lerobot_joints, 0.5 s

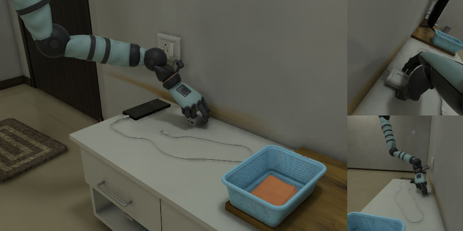R joints 22 12 69 39 -43 35, 438 -310 23, 29 1 -96, 3 -100 0, 54, tips 15 10 125, 23 79 126, 5 78 126, -12 41 59, -27 39 53. Torso joints 9. Base. Camera -379 -1063 568, 62 66 -44, 72 -69 -2
{"j1.pos": 22.0, "j2.pos": 11.5, "j3.pos": 69.5, "j4.pos": 38.9, "j5.pos": -43.3, "j6.pos": 35.2, "grip.pos": 56, "thumb_x.pos": 14.9, "thumb_y.pos": 10.0, "thumb_z.pos": 124.6, "index_x.pos": 23.3, "index_y.pos": 78.7, "index_z.pos": 125.7, "middle_x.pos": 5.0, "middle_y.pos": 78.3, "middle_z.pos": 125.6, "ring_x.pos": -11.6, "ring_y.pos": 41.1, "ring_z.pos": 58.6, "little_x.pos": -27.4, "little_y.pos": 38.7, "little_z.pos": 53.3, "t1.pos": 9.2, "forward.pos": 0.0, "left.pos": 0.0, "turn_left.pos": 0.0}

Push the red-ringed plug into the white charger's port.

{"j1.pos": 22.0, "j2.pos": 11.5, "j3.pos": 69.5, "j4.pos": 38.9, "j5.pos": -43.3, "j6.pos": 35.2, "grip.pos": 56, "thumb_x.pos": 15.0, "thumb_y.pos": 12.8, "thumb_z.pos": 124.4, "index_x.pos": 23.7, "index_y.pos": 81.0, "index_z.pos": 125.7, "middle_x.pos": 5.0, "middle_y.pos": 80.6, "middle_z.pos": 125.5, "ring_x.pos": -11.5, "ring_y.pos": 40.0, "ring_z.pos": 65.3, "little_x.pos": -27.2, "little_y.pos": 37.3, "little_z.pos": 58.7, "t1.pos": 9.2, "forward.pos": 0.0, "left.pos": 0.2, "turn_left.pos": 0.0}
